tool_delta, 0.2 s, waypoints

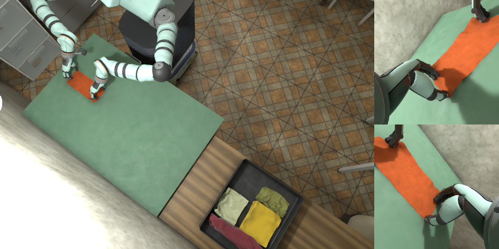R -634 1232 603, -1 100 -2, -49 -2 -87, 40, tips 12 13 105, 17 66 105, 3 66 105. L -480 1232 489, 0 100 0, 68 0 73, 41, tips 13 -13 105, 17 -67 106, 4 -66 106. Base. Camera 1245, -1 97 25, 100 1 0

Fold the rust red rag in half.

R500500500499501499504t501495500 L500500500499500500498t500500499i501502499m500501499 B500499500
